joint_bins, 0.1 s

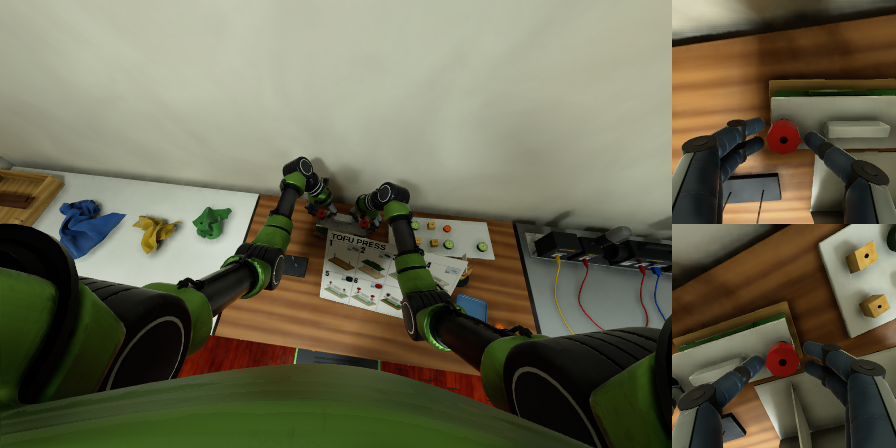R joints -12 14 78 34 -72 118, 569 -56 110, 0 -1 -100, -36 -93 1, 43, tips 0 -31 145, 12 29 147, -12 29 146. L joints -4 25 62 39 -94 81, 595 113 108, 0 1 -100, -25 -97 0, 42, tips 0 31 145, 12 -29 146, -12 -29 146. Torso joints 829. Base. Camera 99 7 956, 47 5 -88, 10 -99 0

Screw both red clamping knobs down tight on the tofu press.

129 136 116 131 107 99 86 128 128 129 128 128 128 128 128 128 127 119 141 123 150 160 87 128 128 128 128 128 128 128 128 128 128 128 128 128
